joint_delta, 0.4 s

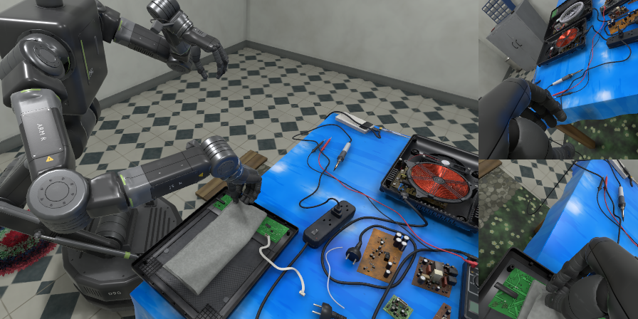R joints 41 60 -42 97 77 -60 -23, 487 -319 48, -6 -7 -100, 71 70 -9, 0, tips 15 37 125, 20 51 126, 4 50 126, -12 47 122, -27 49 109. L joints 64 7 -47 124 27 -114 48, 435 -23 280, 16 -7 -99, -93 33 -17, 28, tips 15 -25 124, 21 -68 125, 4 -68 125, -12 -69 122, -28 -71 109. Torso joints 222. Camera 428 -914 667, 8 77 -63, 99 -10 0

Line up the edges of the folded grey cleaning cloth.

R497494497496493505500500t502519493i500490496m500495497r500502500l499502500 Lt500500500m500499500r500500500l500500501
